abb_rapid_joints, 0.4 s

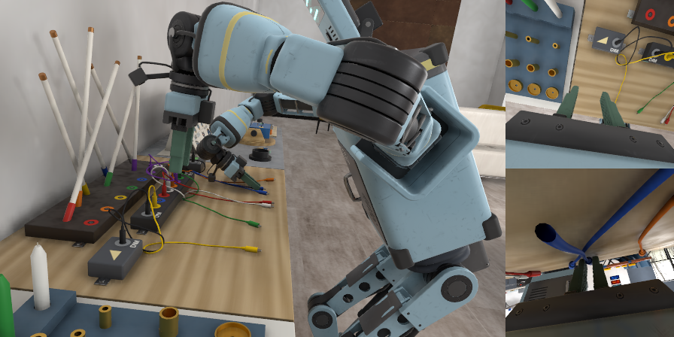R joints 119 36 -120 91 -51 98 -137, 358 -241 16, -81 -6 -58, 7 -100 0, 12. L joints 152 64 -107 108 104 -95 42, 479 354 244, 9 1 -100, 0 -100 -1, 41. Torso joints 380. Base. Camera 325 975 421, 4 -96 -27, -99 -7 9
T_ROB_R: MoveAbsJ [118.5,36.5,-120.3,91.4,-51.3,98.3,-137.3], vmax, fine, tool0;
T_ROB_R: g_MoveTo 11.5;
T_ROB_L: MoveAbsJ [152.0,63.8,-106.7,107.6,103.7,-94.7,42.5], vmax, fine, tool0;
T_ROB_L: g_MoveTo 41.2;
Set_torso [379.8];
Set_base [0.0,0.0,0.0];

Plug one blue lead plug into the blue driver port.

T_ROB_R: MoveAbsJ [129.2,38.7,-116.5,101.8,-51.4,93.9,-128.3], vmax, fine, tool0;
T_ROB_R: g_MoveTo 0.0;
T_ROB_L: MoveAbsJ [152.3,63.8,-106.5,107.4,103.9,-94.9,42.4], vmax, fine, tool0;
Set_torso [377.7];
Set_base [0.0,-0.1,0.0];
